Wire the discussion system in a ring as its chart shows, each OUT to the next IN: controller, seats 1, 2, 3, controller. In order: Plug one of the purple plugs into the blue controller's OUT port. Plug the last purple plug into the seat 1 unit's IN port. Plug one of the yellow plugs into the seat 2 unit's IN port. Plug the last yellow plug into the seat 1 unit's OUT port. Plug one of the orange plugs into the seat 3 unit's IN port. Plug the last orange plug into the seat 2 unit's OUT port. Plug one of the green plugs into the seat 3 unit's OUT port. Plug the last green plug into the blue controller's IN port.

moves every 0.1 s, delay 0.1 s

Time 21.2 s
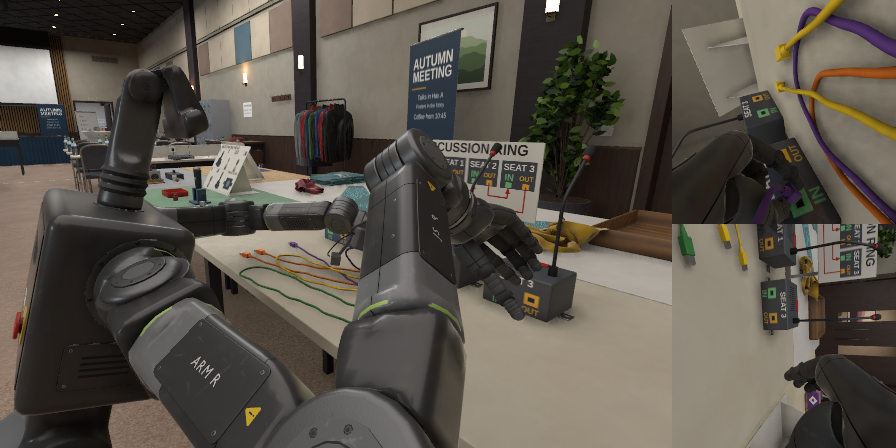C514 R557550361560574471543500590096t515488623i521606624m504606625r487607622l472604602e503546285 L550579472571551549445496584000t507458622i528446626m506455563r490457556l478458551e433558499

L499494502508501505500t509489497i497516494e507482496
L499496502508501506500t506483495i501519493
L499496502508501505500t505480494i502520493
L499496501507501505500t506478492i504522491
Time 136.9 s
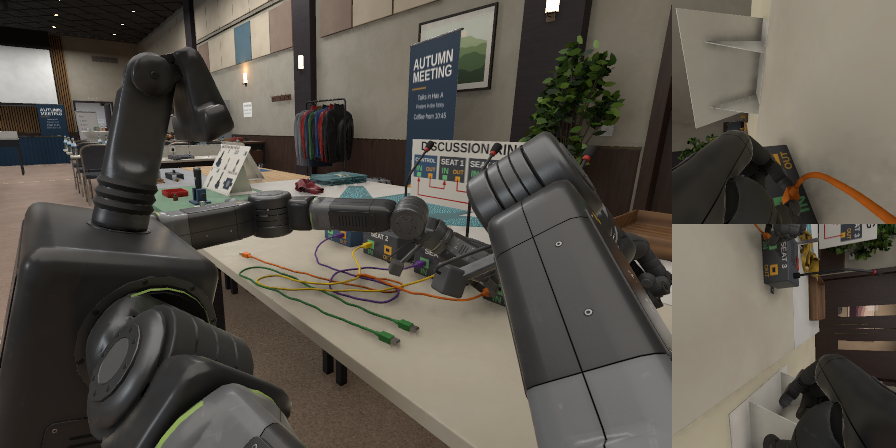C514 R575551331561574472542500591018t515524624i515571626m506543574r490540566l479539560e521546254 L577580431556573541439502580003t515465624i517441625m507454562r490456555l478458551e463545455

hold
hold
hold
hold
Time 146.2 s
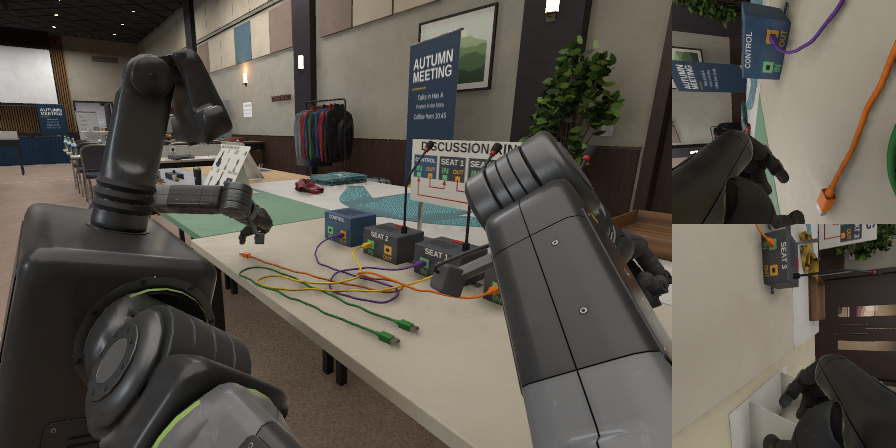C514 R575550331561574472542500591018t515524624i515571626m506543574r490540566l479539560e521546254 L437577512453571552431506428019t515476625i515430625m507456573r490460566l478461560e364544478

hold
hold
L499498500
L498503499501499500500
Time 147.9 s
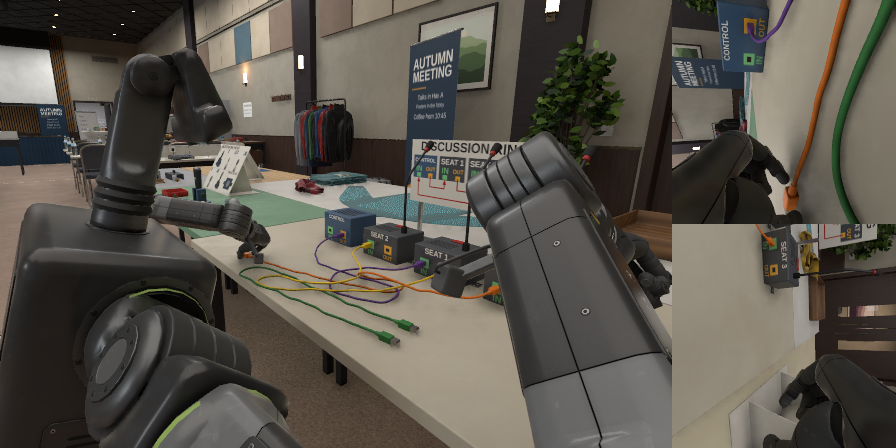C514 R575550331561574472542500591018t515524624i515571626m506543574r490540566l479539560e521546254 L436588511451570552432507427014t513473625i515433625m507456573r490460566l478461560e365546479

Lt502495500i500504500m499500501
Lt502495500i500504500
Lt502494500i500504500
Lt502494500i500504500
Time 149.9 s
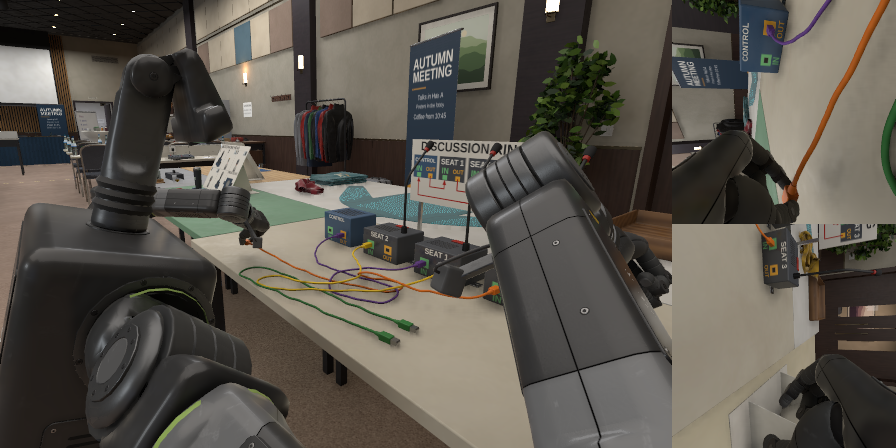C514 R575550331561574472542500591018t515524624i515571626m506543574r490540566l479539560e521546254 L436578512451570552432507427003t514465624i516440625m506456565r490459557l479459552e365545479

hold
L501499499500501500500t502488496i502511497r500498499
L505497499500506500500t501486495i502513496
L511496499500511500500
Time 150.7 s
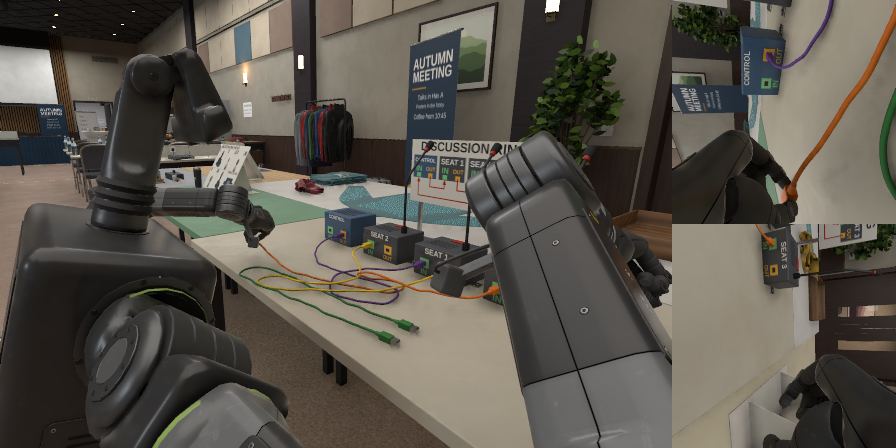C514 R575550331561574472542500591018t515524624i515571626m506543574r490540566l479539560e521546254 L442577511461570560420507440002t512464624i516440625m506455563r490457556l478458551e363545478

L518494498500518500500t504484495i503516494
L518494498500518500500t503486496i502513495
L519494498499518500500t503485495i502514495
L518494499499518500500t503482493i503517493
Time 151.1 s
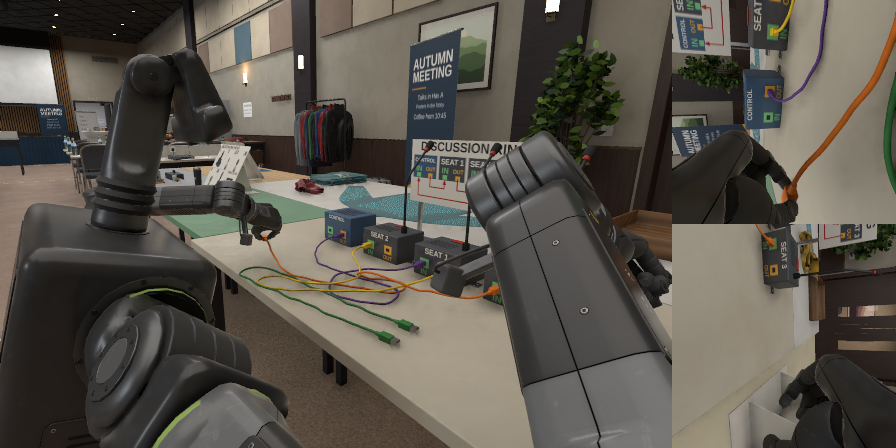C514 R575550331561574472542500591018t515524624i515571626m506543574r490540566l479539560e521546254 L450575511475569568408506460002t513464624i516440625m506455563r490457556l478458551e361546477

L518494499500518500500t504478492i504520492
L518494499500519499500t504476490i504523490
L518495498500519500500t505473488i503525488e497498499
L518495499500518500500t507471487i503528486e499497500
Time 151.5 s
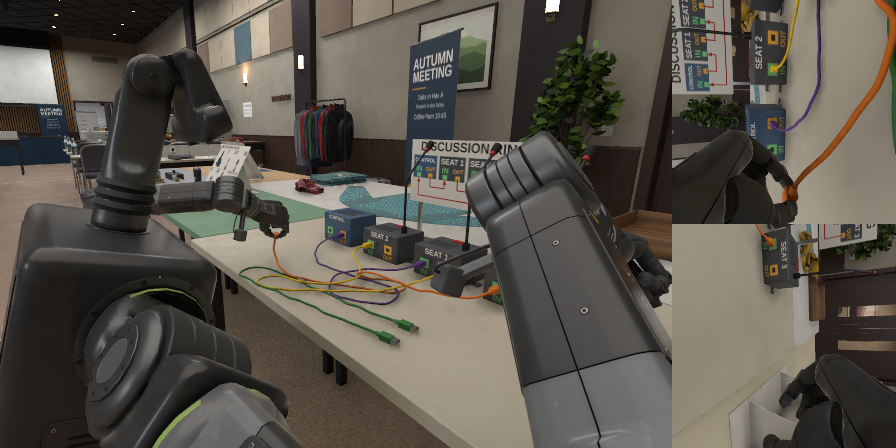C514 R575550331561574472542500591018t515524624i515571626m506543574r490540566l479539560e521546254 L458573511491570571402505483001t512464624i519441625m506455563r490457556l478458551e360546477

L518494499500518500500e501497501
L518494499499518500500t511474489i503526488m500500499e502498502
L518494499499518500500t512473488e503498502
L519494499500518500500t512471487i505527487e505497503
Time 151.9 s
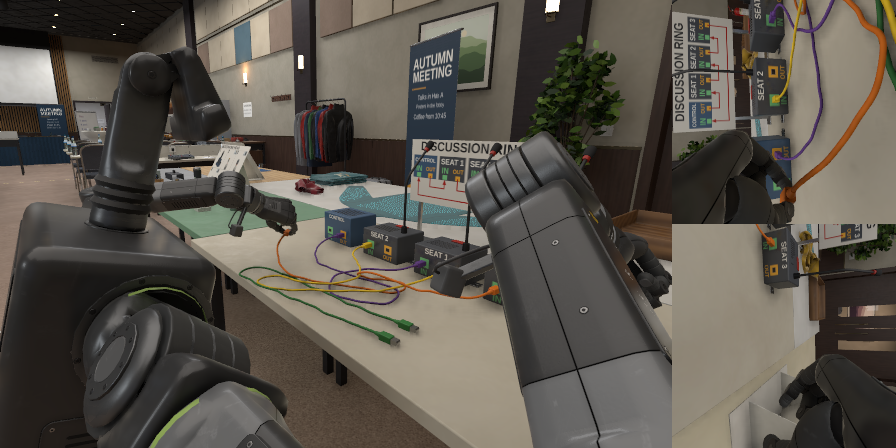C514 R575551331561574472542500591018t515524624i515571626m506543574r490540566l479539560e521546254 L466572510508570571400505506000t509463624i516441625m506455563r490457556l478458551e360545477

L520495497500518500500e508496505
L523495495500519500500e512494506
L529496490500519500500e517491507
L535498484500520500500e524489510
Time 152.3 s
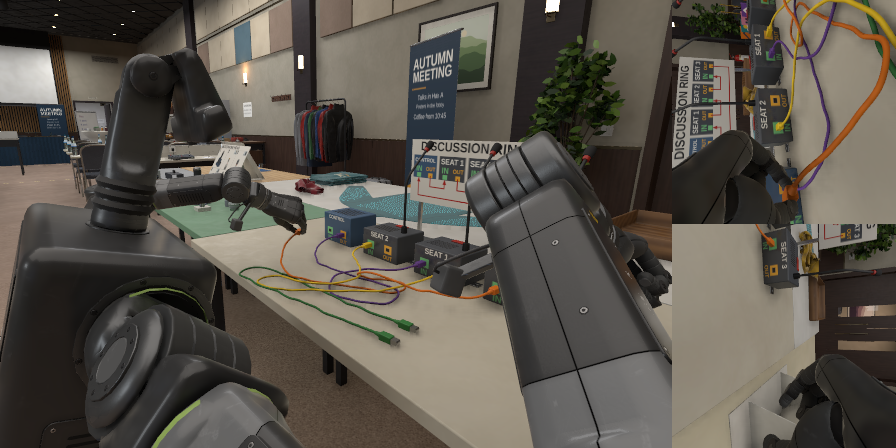C514 R575550331561574472542500591018t515524624i515571626m506543574r490540566l479539560e521546254 L474570510524570567404504529001t513464624i517441625m506455562r490457556l478458551e363543478

L542502477500519500500e531488511
L546504473500520500500t507473488i504525488e536488511
L549503471500520500500t506479492i502520492l500500499
L549503471500519500500t506485495i502513495
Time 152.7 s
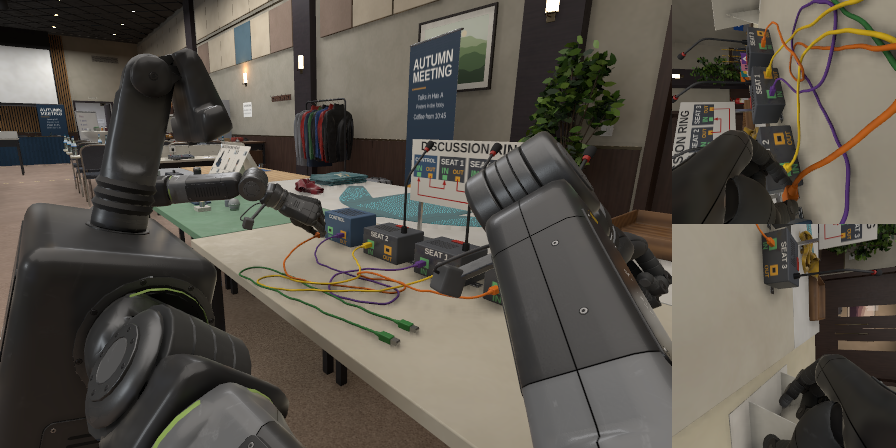C514 R575550331561574472542500591018t515524624i515571626m506543574r490540566l479539560e521546254 L490571502540570559415504553002t513464624i516441625m506455562r490457556l478458551e374539482

L549504472499519500500t506482494i503516494
L548506477499517500500t505478492i504519492
L544508487500513500500t504475490i504523490
L538511498500509500500t504473488i504525488
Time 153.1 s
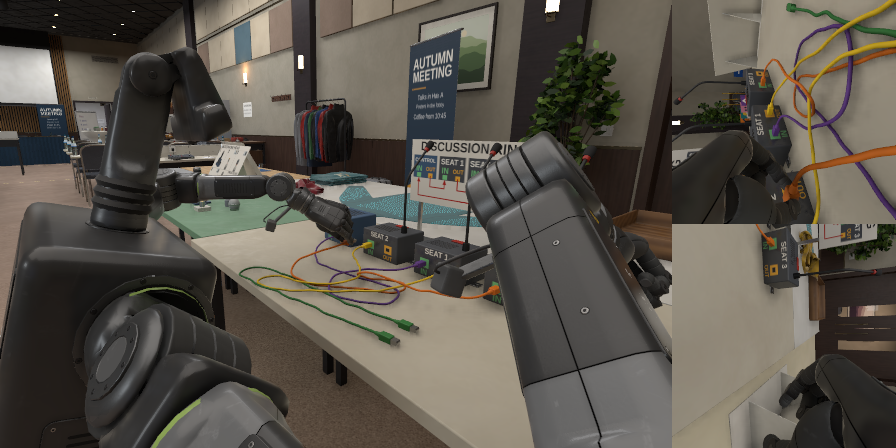C514 R575551331561574472542500591018t515524624i515571626m506543574r490540566l479539560e521546254 L511573491553571546432504573002t515464624i518440625m506455562r490457556l478458550e396538486

L532512509t504470486i504528486e535509501
L527513514500503499500e531509500
L522511515t504472487i505526488
L515508512t504475489i503524489
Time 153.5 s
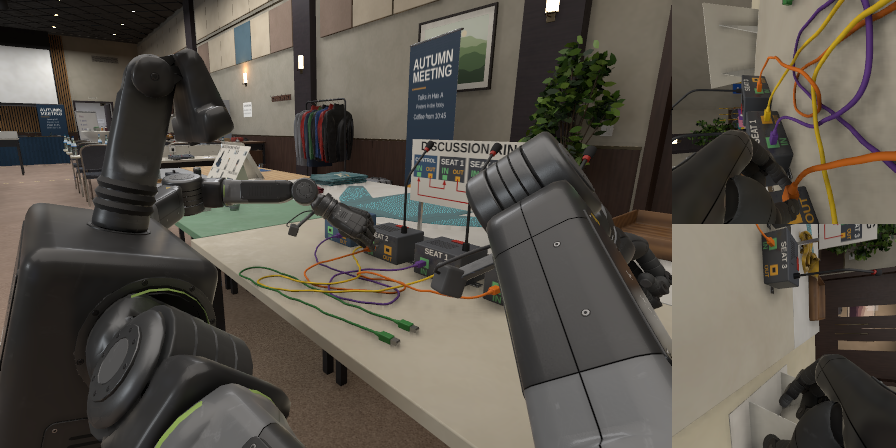C514 R575551331561574472542500591018t515524624i515571626m506543574r490540566l479539560e521546254 L523577493556571542437504577002t514464624i517441625m506455562r490457556l478458550e405540486

L507503506t504483494i502516494
L501501502t504487496i500513496
Li498513495
L499499500t505487496
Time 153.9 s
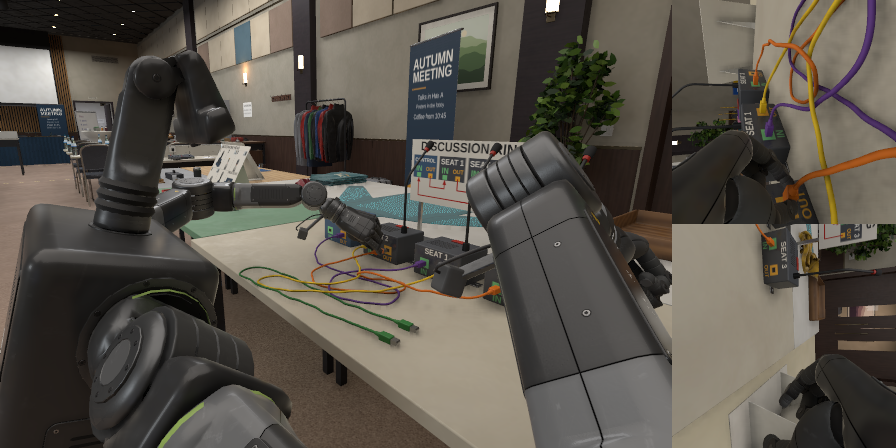C514 R575550331561574472542500591018t515524624i515571626m506543574r490540566l479539560e521546254 L527580496556571542437504578002t513464624i517440625m506455562r490457556l478458550e410543486

hold
hold
hold
hold
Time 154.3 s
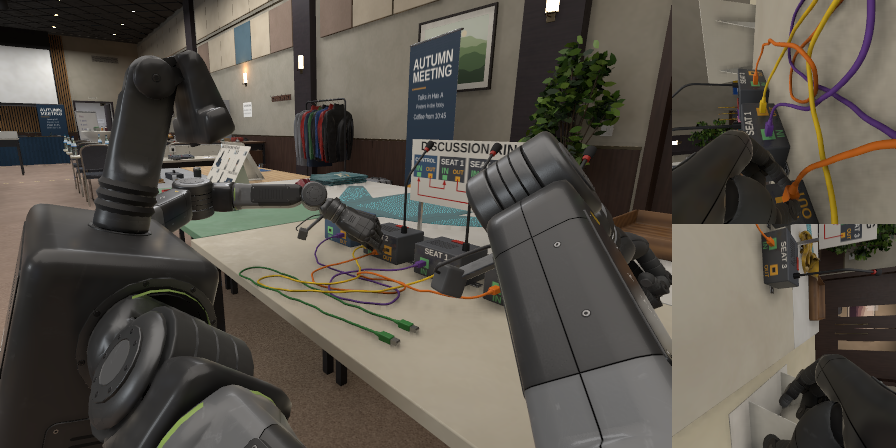C514 R575550331561574472542500591018t515524624i515571626m506543574r490540566l479539560e521546254 L527580496556571542437504578003t515465625i516440625m506455562r490457556l478458550e410543486

hold
Lt501485495i502512496
hold
hold
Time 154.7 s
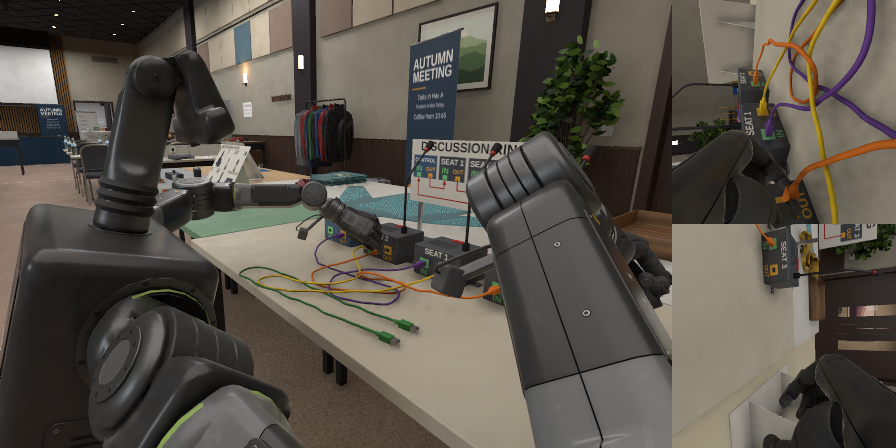C514 R575550331561574472542500591018t515524624i515571626m506543574r490540566l479539560e521546254 L527580496556571542437504578003t515465625i516440625m506455562r490457556l478458550e410543486

hold
hold
hold
hold
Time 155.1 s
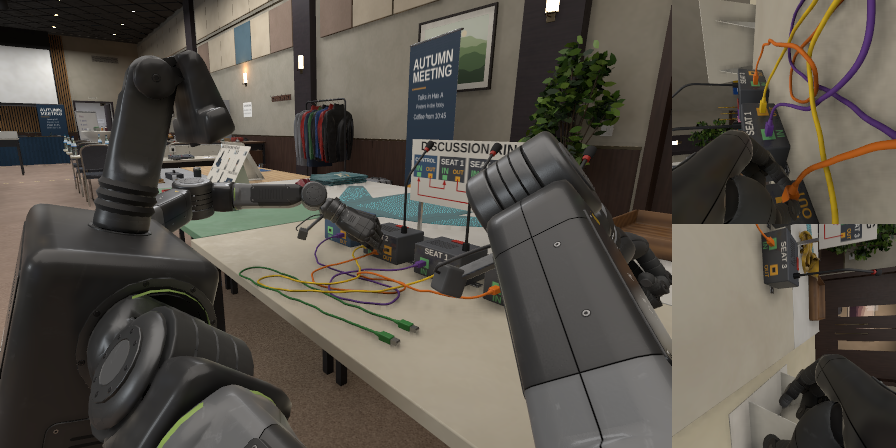C514 R575550331561574472542500591018t515524624i515571626m506543574r490540566l479539560e521546254 L527580496556571542437504578003t514465624i516440625m506455562r490457556l478458550e410543486

hold
hold
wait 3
Lt501486495i502513495
hold
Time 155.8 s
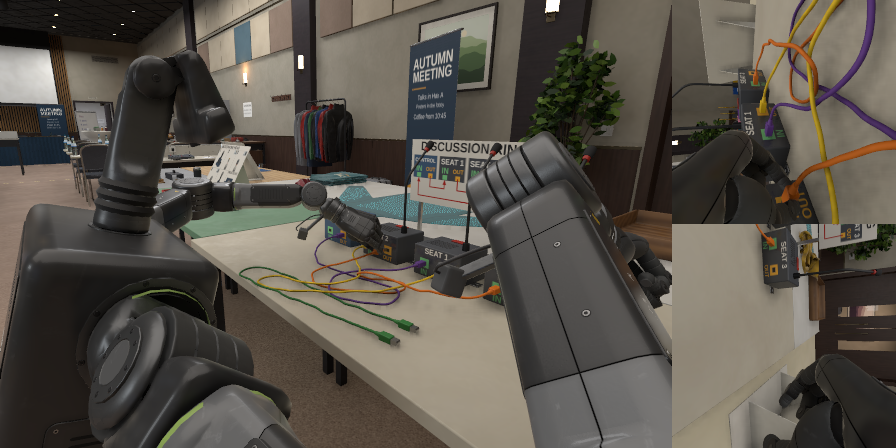C514 R575550331561574472542500591018t515524624i515571626m506543574r490540566l479539560e521546254 L527580496556571542437504578003t514465624i516440625m506455562r490457556l478458550e410543486

hold
hold
hold
hold
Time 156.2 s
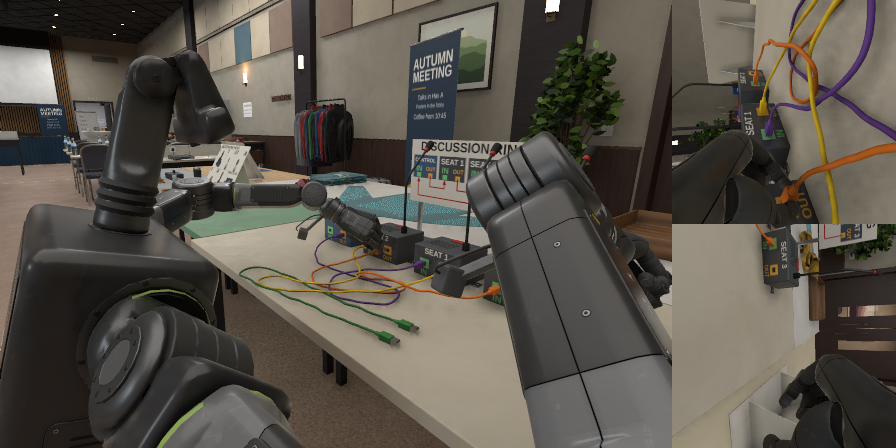C514 R575550331561574472542500591018t515524624i515571626m506543574r490540566l479539560e521546254 L527580496556571542437504578003t513465624i516440625m506455562r490457556l478458550e410543486

hold
hold
hold
hold
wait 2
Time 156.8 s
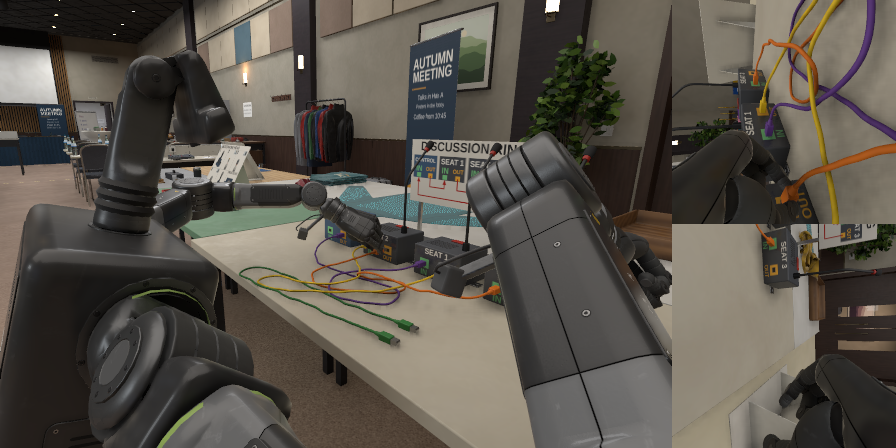C514 R575550331561574472542500591018t515524624i515571626m506543574r490540566l479539560e521546254 L527580496556571542437504578003t513465624i516440625m506455562r490457556l478458550e410543486

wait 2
L499499500499499500500
L500499501497498501500
L501499501496497501500
L501499501495497501500
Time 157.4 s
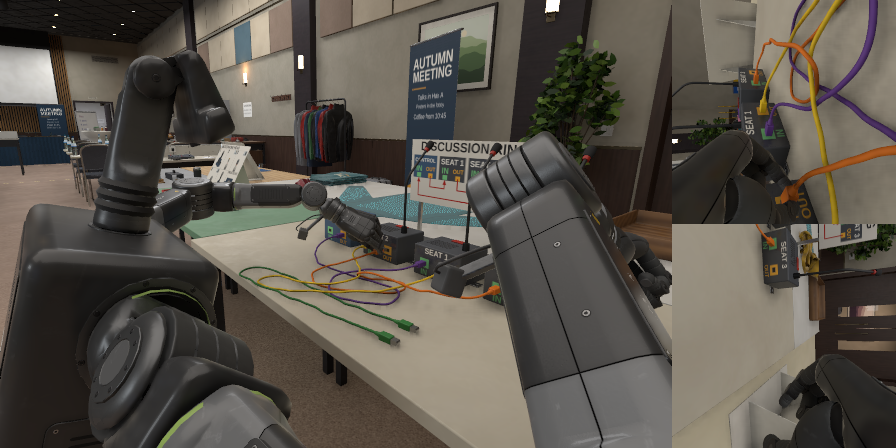C514 R575550331561574472542500591018t515524624i515571626m506543574r490540566l479539560e521546254 L527580496555572542436505577003t513465624i516440625m506455562r490457556l478458550e410542485

L500500500496497500500
L500500501496498500500
L502500501
L503500501
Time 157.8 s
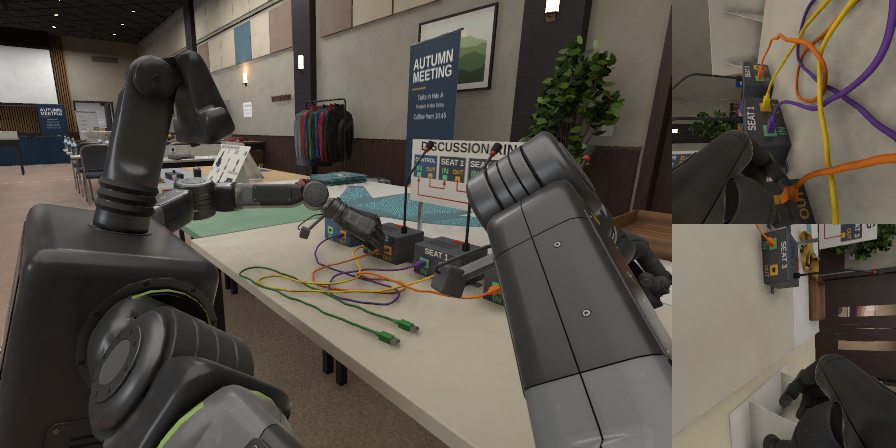C514 R575550331561574472542500591018t515524624i515571626m506543574r490540566l479539560e521546254 L528580497554574540433509574003t513465624i516440625m506455562r490457556l478458550e411543485

L504501501
L503500502
L504499503
L503498504
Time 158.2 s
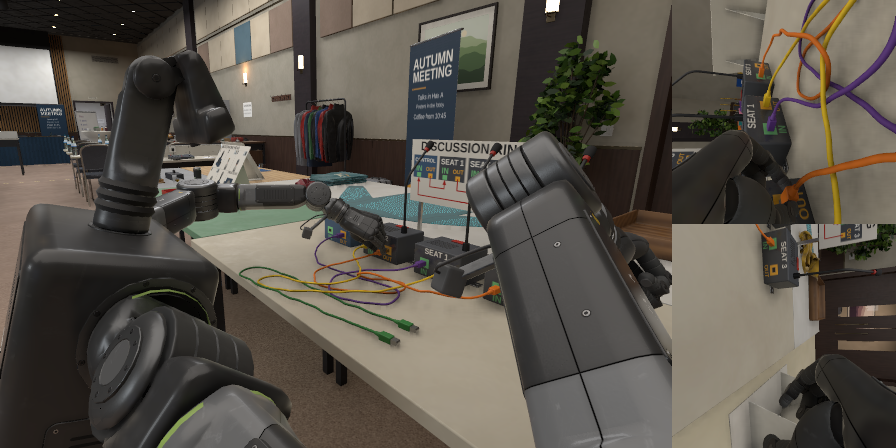C514 R575550331561574472542500591018t515524624i515571626m506543574r490540566l479539560e521546254 L529581497553575539433509574003t513465624i516441625m506455562r490457556l478458550e413543485

L503499503t502484495i502514495
Lt503481494i503517494
Lt503478492i504520492
Lt503475490i504522490
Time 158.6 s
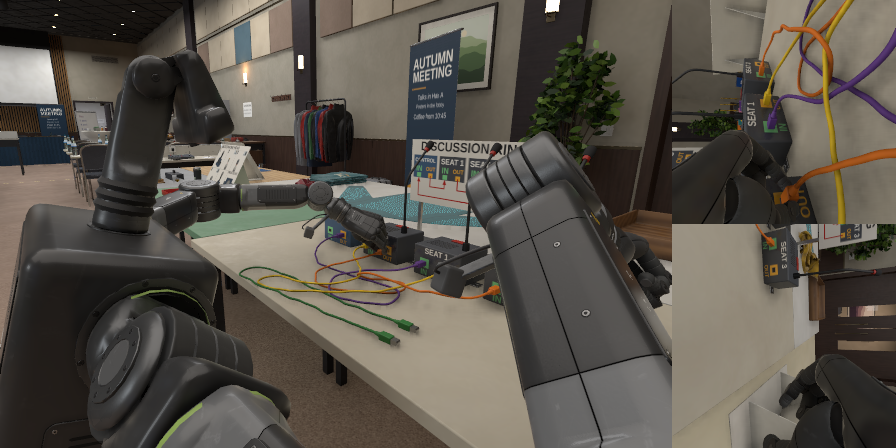C514 R575550331561574472542500591018t515524624i515571626m506543574r490540566l479539560e521546254 L530581498553575539433509574003t513465624i516441625m506455562r490457556l478458550e414544485

Lt504473488i504525488
Lt504470486i502527486
Lt504467484i502530484
L501498502t506465483i506532483
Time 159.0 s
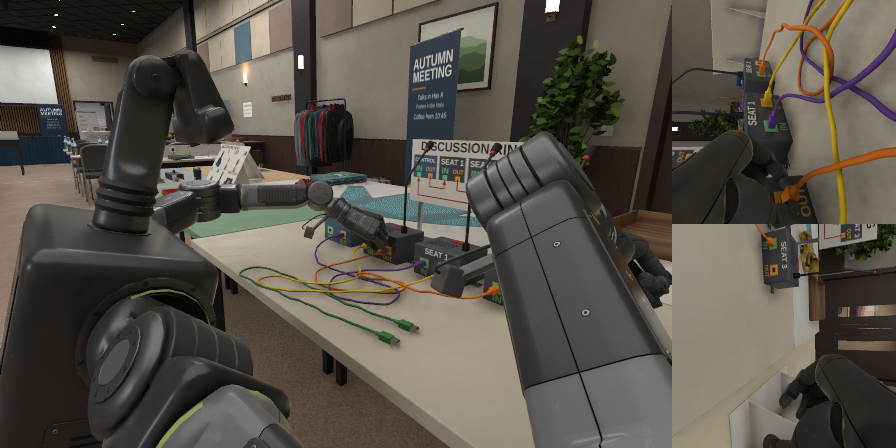C514 R575550331561574472542500591018t515524624i515571626m506543574r490540566l479539560e521546254 L530581498554575539433509574002t513465624i517441624m506455562r490457556l478458550e414544485

L503497504t506464482i506532482
L505497505
L507498507
L508498508
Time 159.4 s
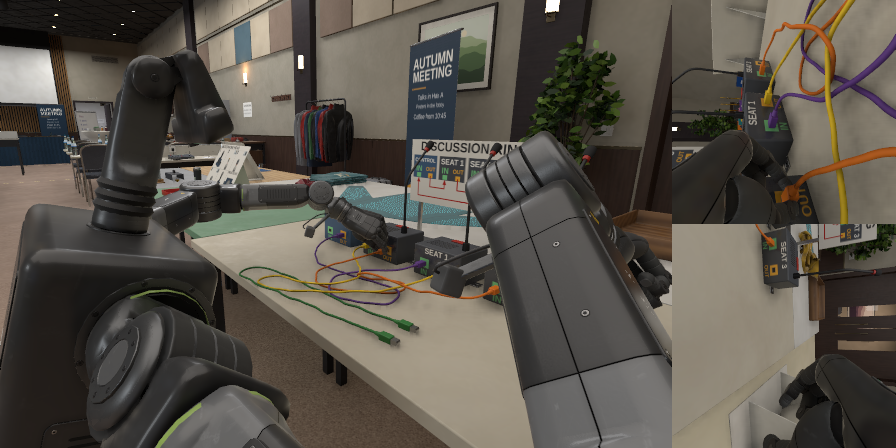C514 R575550331561574472542500591018t515524624i515571626m506543574r490540566l479539560e521546254 L531581498553575539433509574002t513464624i516442624m506455562r490457556l478458550e415544485

L508499508
L506498507
L505499507501499499500
L503499505
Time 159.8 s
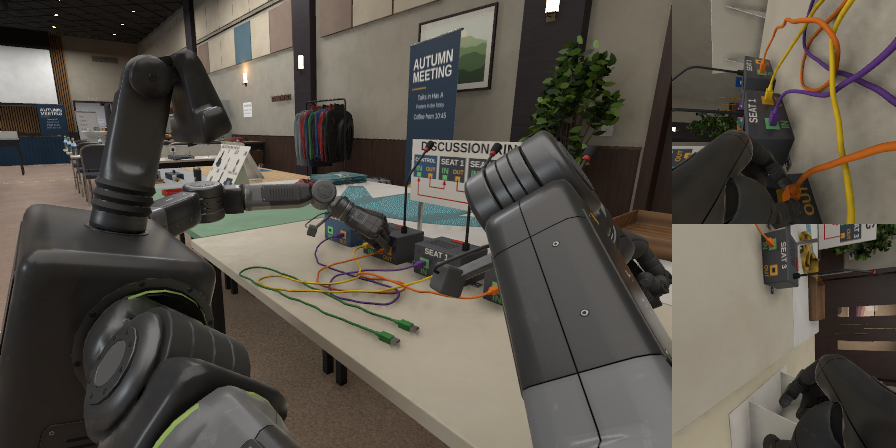C514 R575550331561574472542500591018t515524624i515571626m506543574r490540566l479539560e521546254 L532580499553576538434509574002t515465624i517442624m506455562r490457556l478458550e417545484

L501499503
L500499502
hold
Lt506463481i506532483
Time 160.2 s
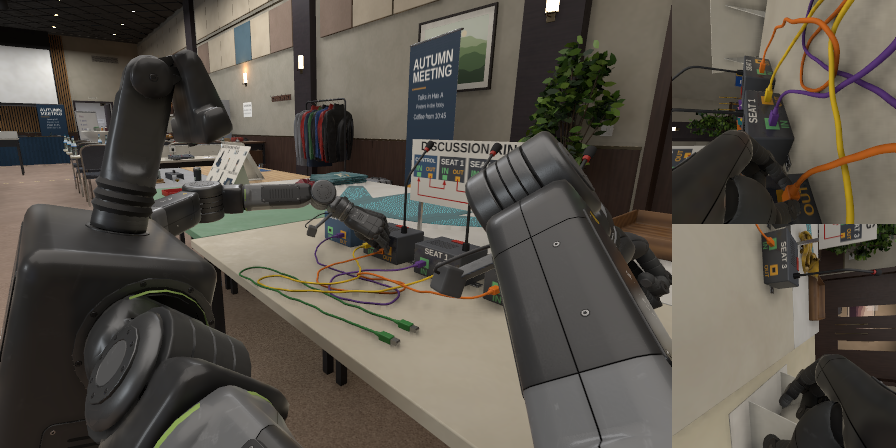C514 R575550331561574472542500591018t515524624i515571626m506543574r490540566l479539560e521546254 L532580499553575539433509574002t514465624i517442624m506455562r490457556l478458550e417544484

hold
hold
R494502510500501500500 L499498501
R488506521500502499500 L497498499e497496500
R480510535500503499500 L497498499
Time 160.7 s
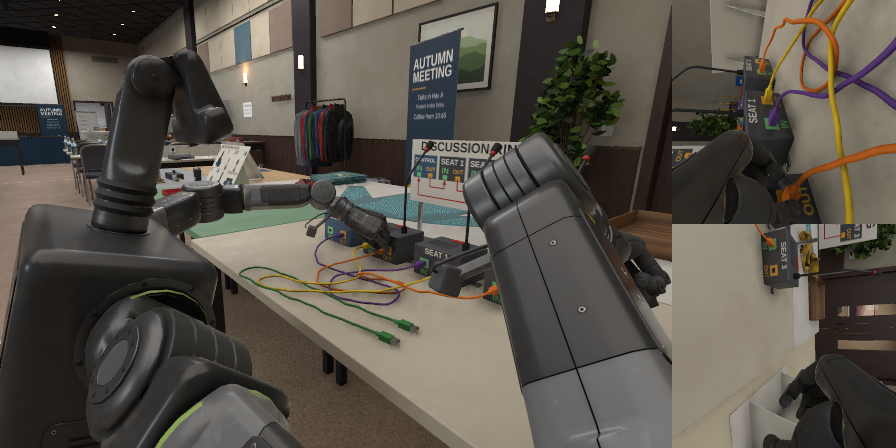C514 R574551333561574471543500590018t515524624i515571626m506543574r490540566l479539560e521546255 L532580499553575539433509574002t514464624i516441625m506455562r490457556l478458550e416544485

R475512543501504498500 L497498499t504472487i504525488
R473514547501505499500 Lt502490497i502509497
R472515549501505498500 L497496499t501501500i500499500
R472515549500504498500 L495487496500499501500t501502500i499499500
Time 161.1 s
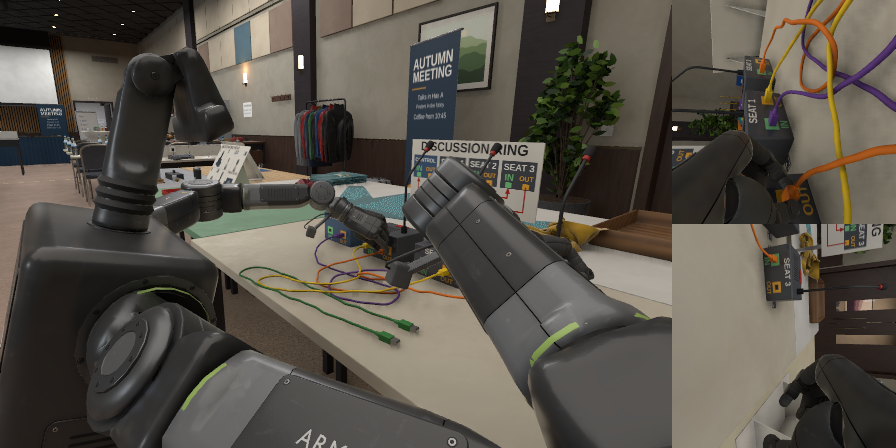C514 R566556349560573468548498588018t515524624i515571626m506543574r490540566l479539560e528535263 L532580499553575539433509574003t514465624i517440625m506455562r490457556l478458550e415543485

R472515549501504498500 L490477492500497501500t501502500i499499500
R472515549501505499500 L480470485500491501500t500502500i499499500
R472515550501505499500 L468472481501486501500t500507500i499494500m500501503r500502502l501501502e467462498
R472516550501505499500 L456476485501482501500t500510500i499490500m500501504r500501504l500501503e457462497
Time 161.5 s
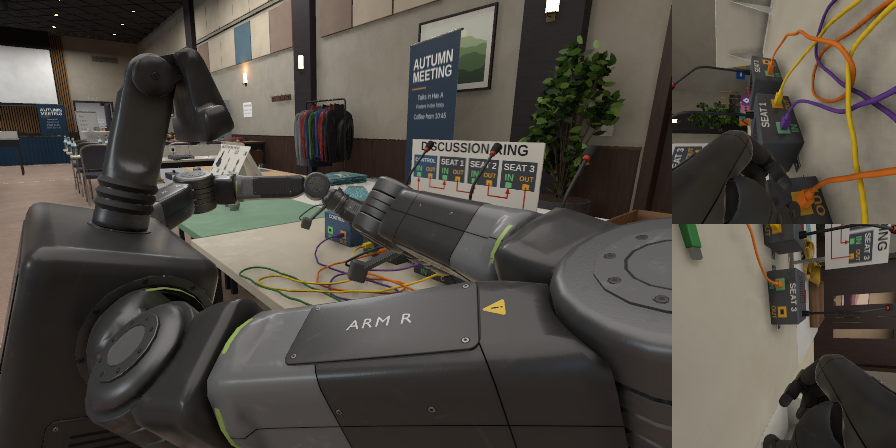C514 R555562367560572465553497585018t515524624i515571626m506543574r490540566l479539560e538523285 L527573496550575543428508569006t514467624i516438625m506455562r490457556l478458550e411538485

R473515550501505499500 L447479494501481502500i500492500m500501508r500502507l501502506
R473516550501505499500 L442484502500480502500t501505500i500496500m500501504r500501506l501502505
R473515550501504498500e496494578 L442484507500480502500m500500506r500500504l500500502
R472515549501504498500e485484574 L441485508500481502500m500500502r500500502l501501503
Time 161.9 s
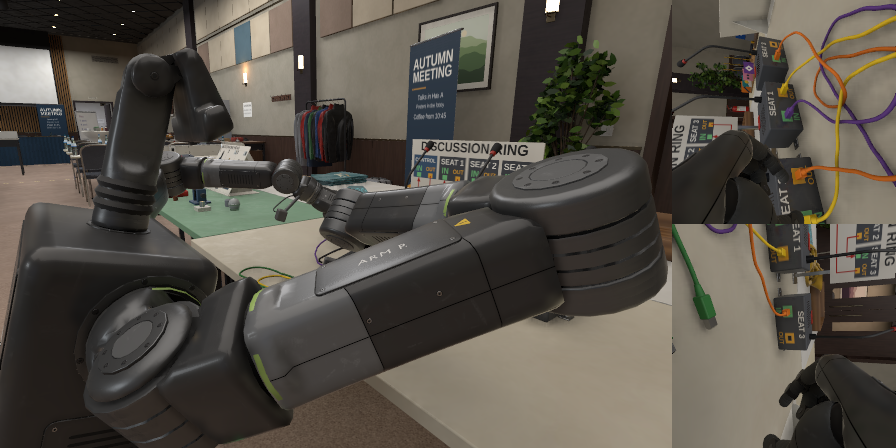C514 R545569386558572462559495581018t515524624i515571626m506543574r490540566l479539560e542517315 L507566494536575555413506550019t515476624i516430625m506456569r490459563l479461556e394527483

R473515547501504498500e474477571 L441485509500481502500m500500502r500500502l500500502
R475513545501504499500e473483563 L441485508500481502500m500500502
R478512541501504499500 L441484508501481502500r500500502l500500502
R483510531501503500500 L442485508501481502500m500500502r500501501
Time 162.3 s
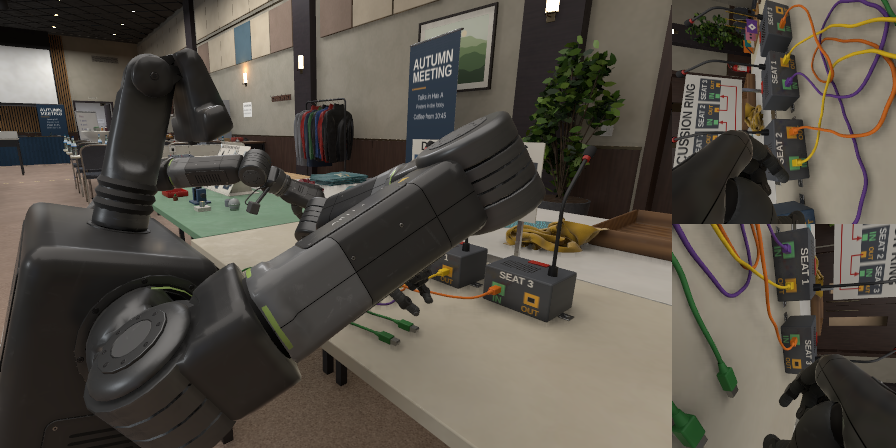C514 R534575406558570459563493577018t515524624i515571626m506543574r490540566l479539560e533511346 L481560498519575563403504525019t515477624i516430625m506457572r490459565l478461559e372531480

R488507521500502500500 L442485509501481502500m500500502
R494503510 L442485509500481503500e471525492
L442484509500481503500
L443486508500482503500
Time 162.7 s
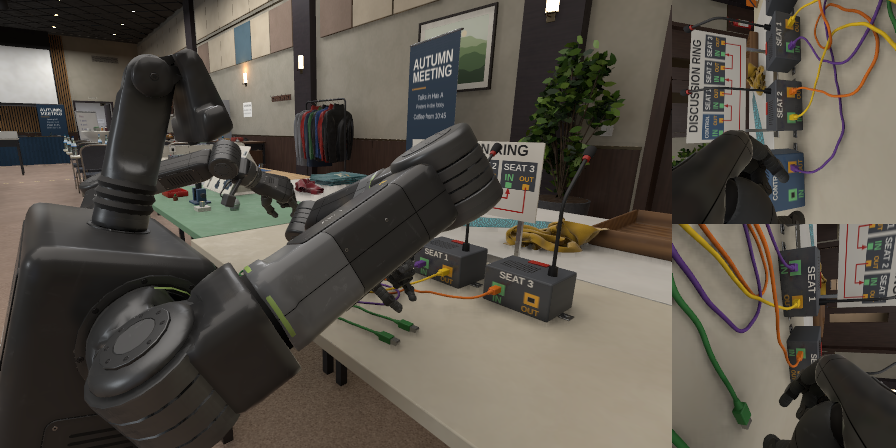C514 R531577412557570457565494576018t515524624i515571626m506543574r490540566l479539560e530513354 L459555502502575566400502501019t515477624i516430625m506457574r490460566l479461560e360540476

L449487508501483502500
L459489506501487502500
L470491505500490502500
R500499499 L484495502
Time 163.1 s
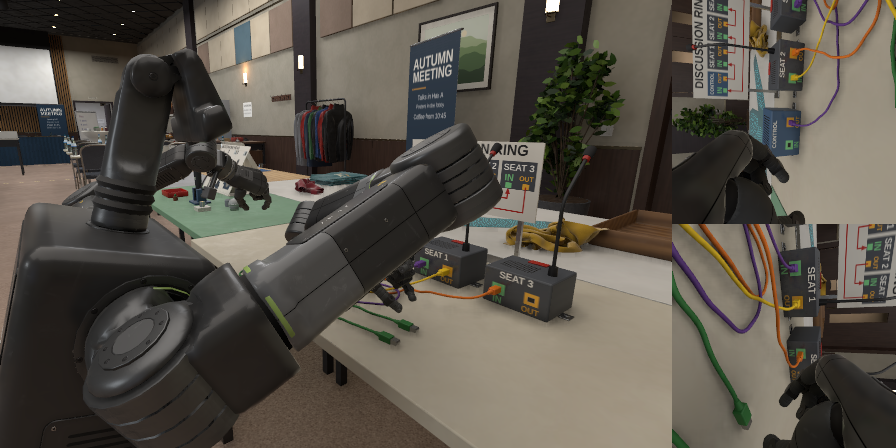C514 R531577412557570457565494576018t515524624i515571626m506543574r490540566l479539560e530513354 L442551505490574566401501483019t515477624i516430625m506457574r490460566l479461560e353546472

hold
L499498499
hold
hold
hold
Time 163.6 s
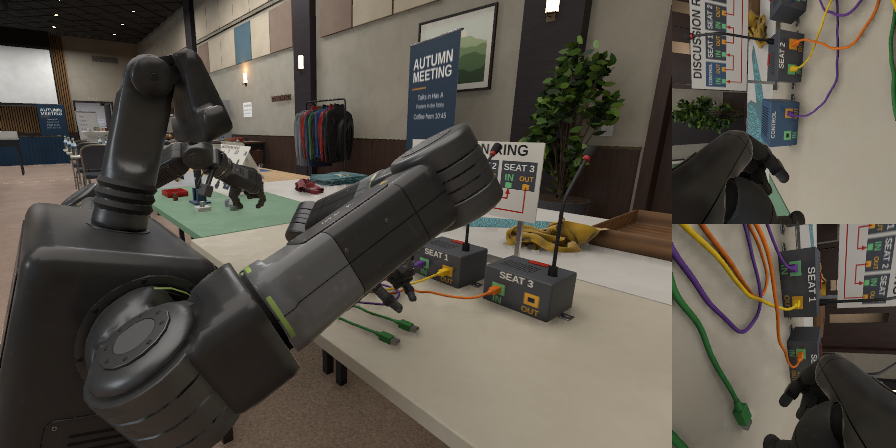C514 R531577412557570457565494576018t515524624i515571626m506543574r490540566l479539560e530513354 L441551505488575565402500481019t515477624i516430625m506457574r490460566l479461560e353546472

hold
L501498498
L501498497
hold
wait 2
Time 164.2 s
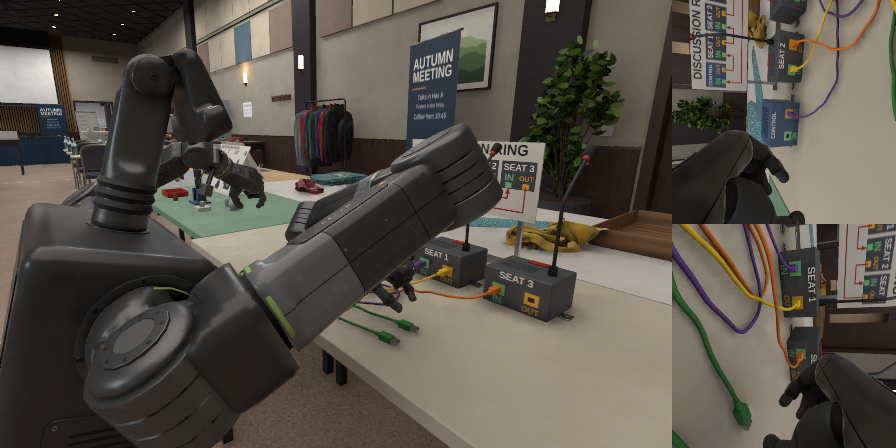C514 R531577412557570457565494576018t515524624i515571626m506543574r490540566l479539560e530513354 L441550505488575565402500481019t515477624i516430625m506457574r490460566l479461560e353546472

R500507500501500499500
R499516501
R499522500
R499521500
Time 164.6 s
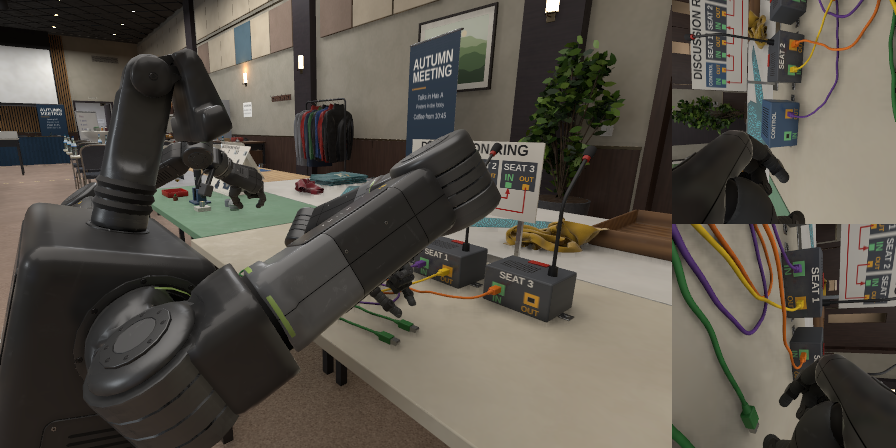C514 R531582412557570458565492576018t515524624i515571626m506543574r490540566l479539560e531516356 L441550505488575565402500481019t515477624i516430625m506457574r490460566l479461560e353546472

R500518499
R500514499e499508507
R500508499e498503505
hold
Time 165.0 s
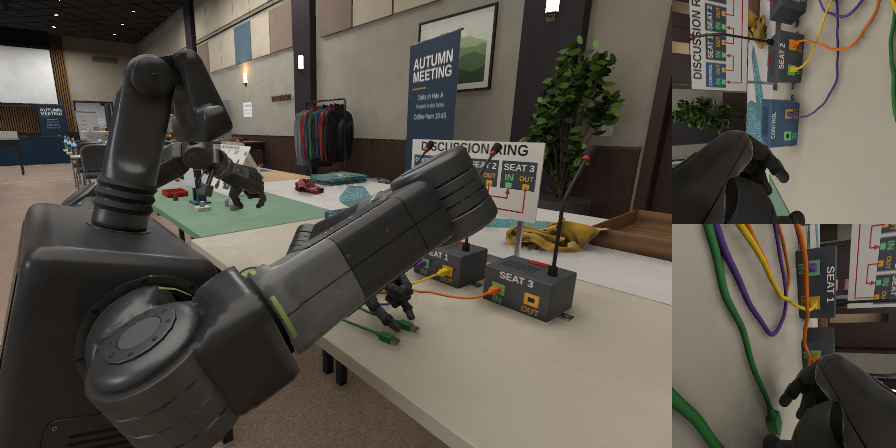C514 R531588413557570458565492576018t515524624i515571626m506543574r490540566l479539560e531519358 L441550505488575565402500481019t515477624i516430625m506457574r490460566l479461560e353546472

hold
Rt502501501i500497500
Rt502504501i500494500
hold
Rt502506500i500494500 L500499499
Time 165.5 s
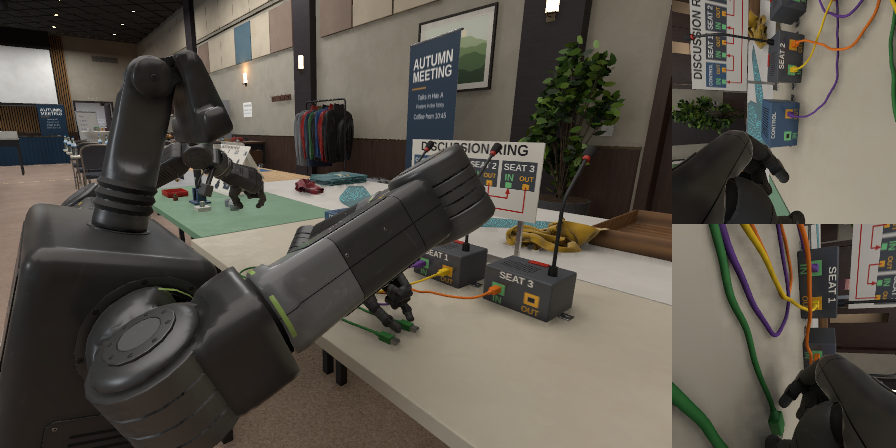C514 R531588413557570458565493576016t513525625i515569626m506543574r490540566l479539560e531519358 L441550505488575565402500481019t515477624i516430625m506457574r490460566l479461560e353546472

Rt502507500i500494500
Rt502507500i501494500
Rt502507500i501494500
Rt502507500i501494500
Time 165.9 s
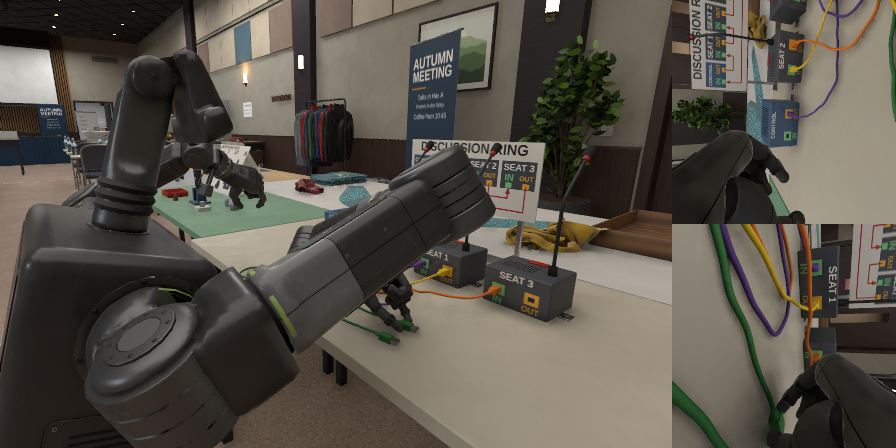C514 R531588413557570458565493576006t513531625i516561626m506543574r490540566l479539560e531519358 L441551505488575565402500481019t515477624i516430625m506457574r490460566l479461560e353546472

Ri500497500
Rt503509497i501492497r500500499l500500499
Rt503517494i502485494m500500497r500500497l500500497
Rt504522491i504479491l501500497
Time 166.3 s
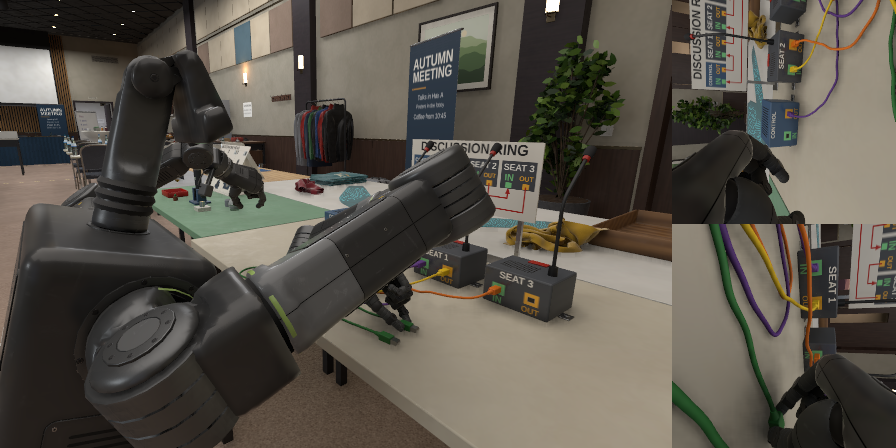C514 R531588413557570458565493576003t513533626i516559626m506543574r490540566l479539560e531519358 L441551505488575565402500481019t515477624i516430625m506457574r490460566l479461560e353546472

R500498499t503516495i502486495m500500497r500500497
R500491499t502510497i500491497m500500497r500500497l501501497
R499484499t503511497i498489496m500500497
R500474499t504509497i501490496m500500497r500500497
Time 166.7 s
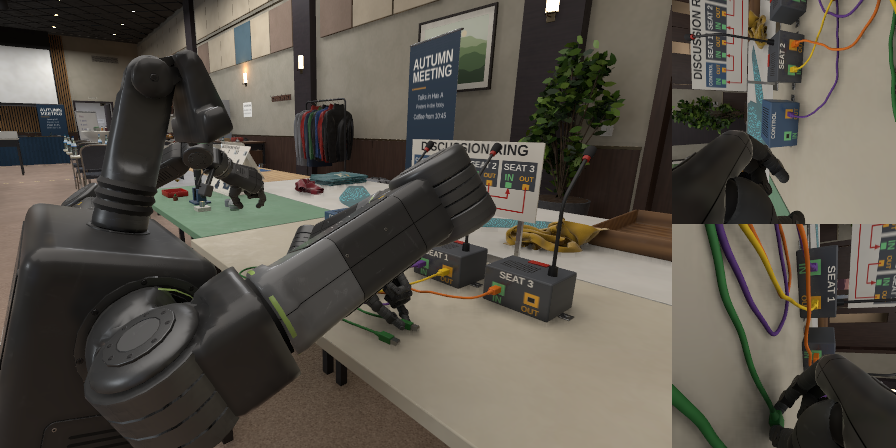C514 R531587413557570458565493576002t513534624i516559626m506544570r490540561l479540555e531518357 L441551505488575565402500481019t515477624i516430625m506457574r490460566l479461560e353546472

R499472498m500500497r500500497l500500498
R500480498t503510497m500500497l500500498
Ri501491497m500500497r500501498l500500498
hold
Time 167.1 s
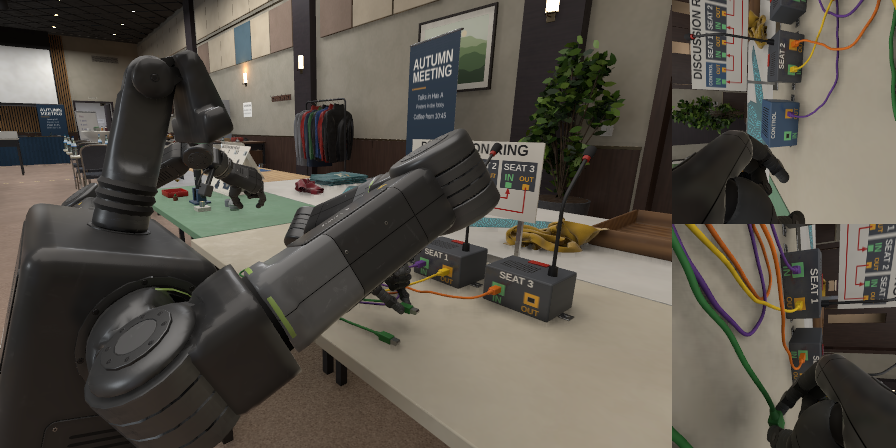C514 R531578412558570458565492576003t514533625i517558625m506544566r490540558l479540553e530514355 L441550505488575565402500481019t515477624i516430625m506457574r490460566l479461560e353546472

R500499499t501511497m500501497r500501499l500501499
hold
Rr499501499l500501499
hold
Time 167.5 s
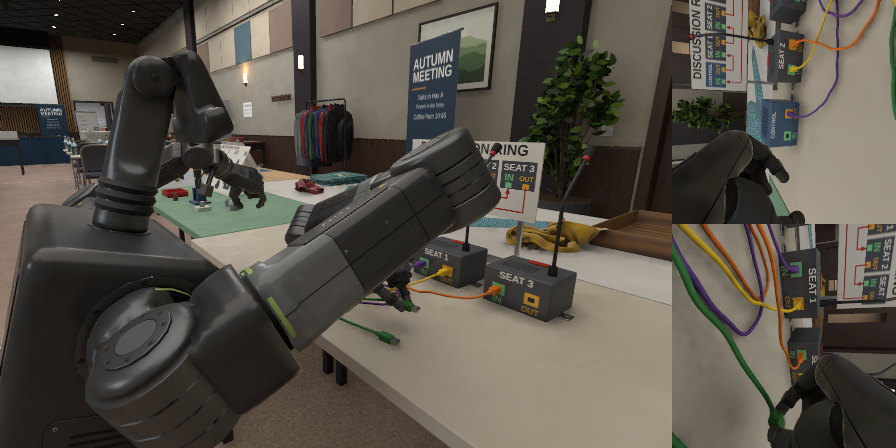C514 R531578412557570458565492576003t514533624i516558625m506545563r490541557l478541552e530514355 L441551505488575565402500481019t515477624i516430625m506457574r490460566l479461560e353546472

hold
R504499498500496500500t502512497i502489497r500501499
R510499497500491500500t502515495i502487495l500501500
R516498495500485500500i502486495r500501499e511495474
